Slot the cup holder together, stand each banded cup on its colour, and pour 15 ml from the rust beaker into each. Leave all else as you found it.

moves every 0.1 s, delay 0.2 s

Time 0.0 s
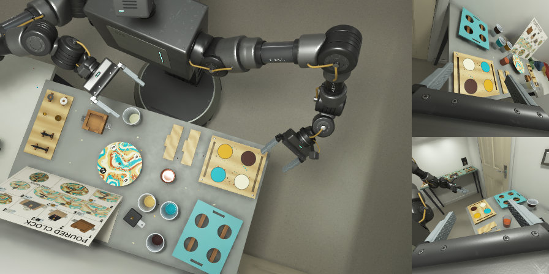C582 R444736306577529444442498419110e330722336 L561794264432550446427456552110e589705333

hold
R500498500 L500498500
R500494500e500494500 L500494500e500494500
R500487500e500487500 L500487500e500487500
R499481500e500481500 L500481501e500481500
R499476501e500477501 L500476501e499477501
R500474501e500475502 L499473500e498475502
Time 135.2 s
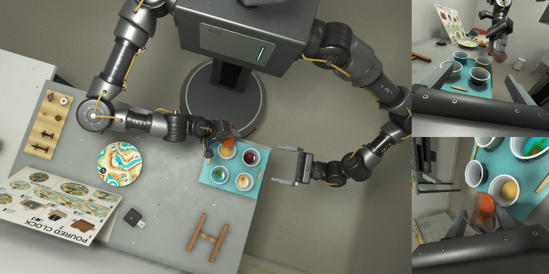C582 R525801286565575488427558463056e419734296 L563798263403514519519500598110e664752298

R499491495481500503500e503498498
R499490495481500503500e503502499
R499491494482500504500
R499494494481500504500
R500498494481500503500
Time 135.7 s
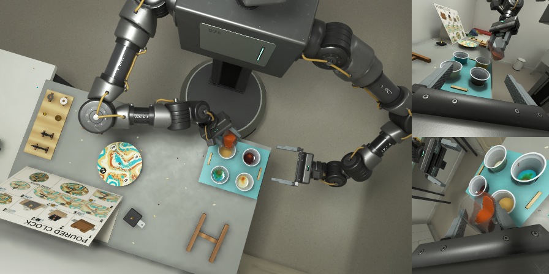C582 R525796283560570461424535446056e421734294 L563798263403514519519500598110e664752298

R499499493481500503500
R499499494482500503500
R498499495483500503500
R499498495485500502500
R498497495486500502500
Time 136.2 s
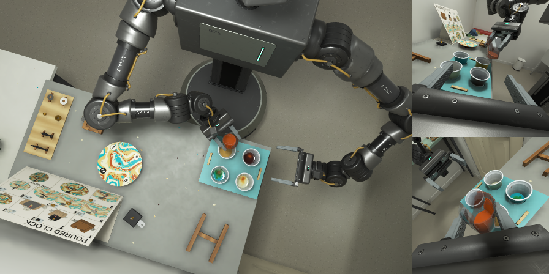C582 R525796280556557440422511438056e417756305 L563798263403514519519500598110e664752298

R498497496490500502500
R498498497
hold
hold
hold
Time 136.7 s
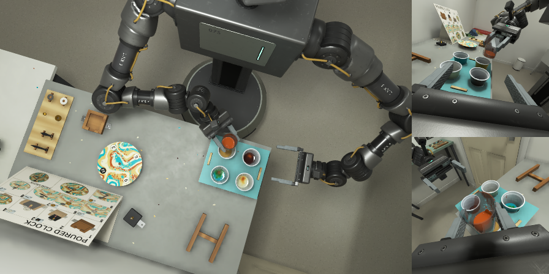C582 R524795278554550433422500437056e417774320 L563798263403514519519500598110e664752298

hold
R500499501499500500500
hold
R500500500
hold
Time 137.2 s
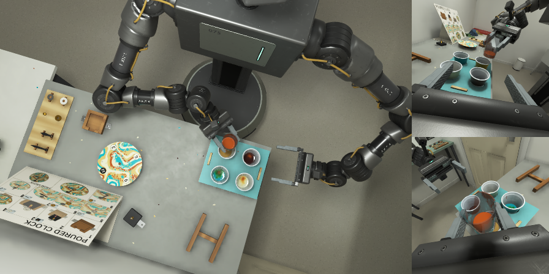C582 R524795278554550432422500437056e417775321 L563798263403514519519500598110e664752298

hold
hold
hold
hold
hold
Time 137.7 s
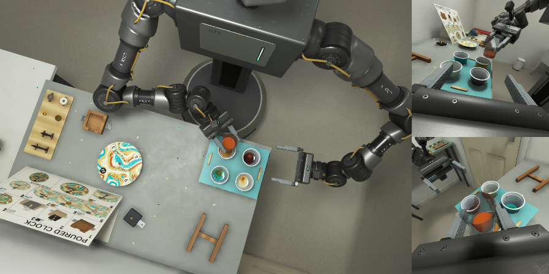C582 R524795278554550432422500437056e417776321 L563798263403514519519500598110e664752298

R481495488500501500500e480471488 L513489498
R462492476e463450486 L526478495
R452499471500502500500e458453498 L532473494
R452509472501502500500e465471512 L528475494
R453517473500503500500e471485520 L518483497
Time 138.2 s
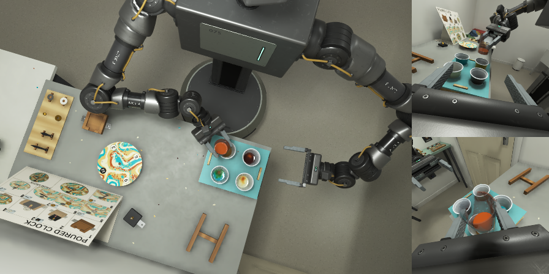C582 R514793272554550432421500438056e409766318 L571793262403514519519500598110e667747300

R455522474500503500500
R456526476500503500500 L501499500
R455528477500503500500
R455528479500503500500
R454527481500503500500
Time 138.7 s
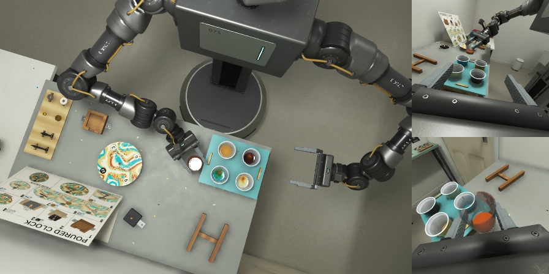C582 R488806257550550429418500442056e393757329 L577787261403514519519500598110e670739301

R453525483500504500500
R454524485499504501500
R470525490
R488526496500501500500e505509501
R499521500e506509498
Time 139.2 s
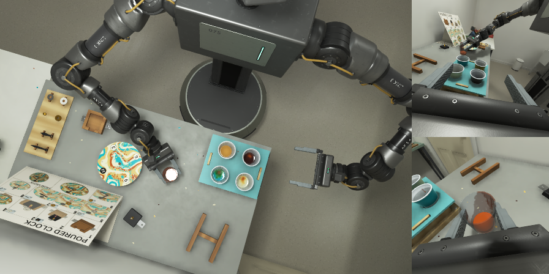C582 R467818249546550426415499447056e389757336 L577787261403514519519500598110e670739301

R501513501500500500522
R501506500
hold
hold
hold
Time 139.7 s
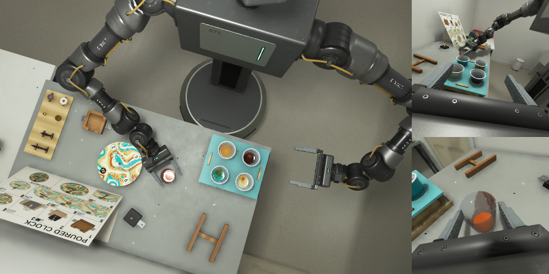C582 R466826248546550426415500447078e391761336 L577787261403514519519500598110e670739301

hold
hold
hold
L499499500
hold
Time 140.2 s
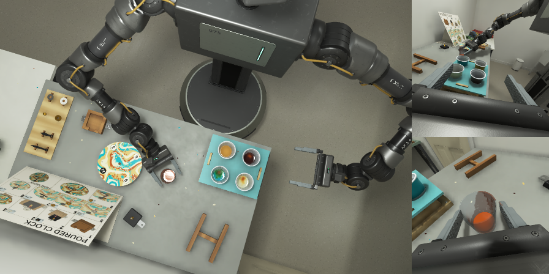C582 R466826248546550426415500447078e391761336 L577787261403514519519500598110e670739301

hold
hold
R495484508500500500516
R490468516500500500532
R487460520
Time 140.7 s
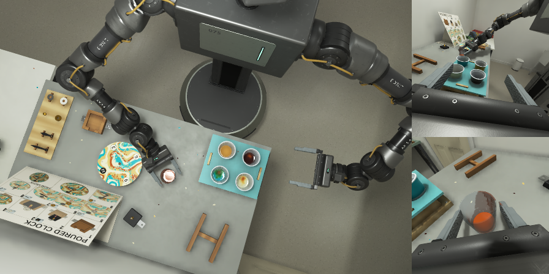C582 R465825248546550427415500447078e391761336 L577787261403514519519500598110e670739301

R489464518
R494477511
R498492503
R500500500 L500501499
hold
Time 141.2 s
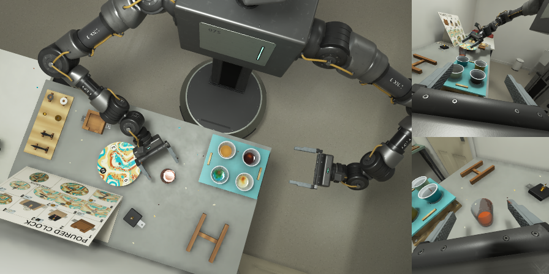C582 R460809256546550426415500447110e382751344 L577787261403514519519500598110e670739301

hold
hold
hold
hold
hold
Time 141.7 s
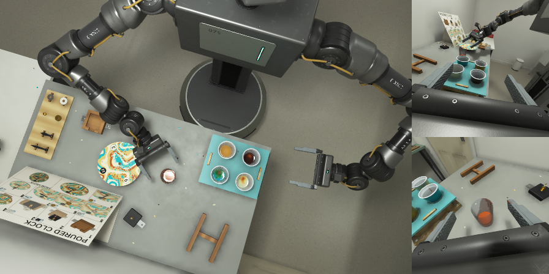C582 R460809256546550426415500447110e382751344 L577787261403514519519500598110e670739301

hold
hold
hold
hold
hold
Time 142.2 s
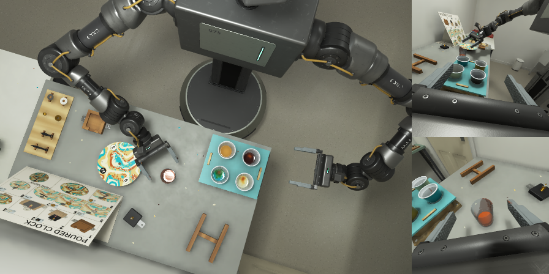C582 R460809256546550426415500447110e382751344 L577787261403514519519500598110e670739301

hold
hold
hold
hold
hold
